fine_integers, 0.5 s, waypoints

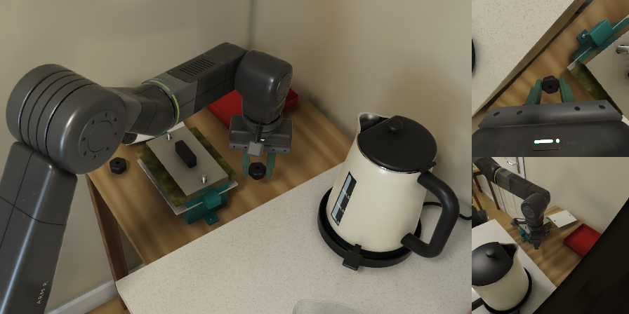R 416 -526 68, 0 0 -100, 36 93 0, 33. Camera -223 -273 838, 65 -21 -73, -28 -96 3
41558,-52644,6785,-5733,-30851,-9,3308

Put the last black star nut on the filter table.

41596,-52832,2091,-11319,-29315,36,2515
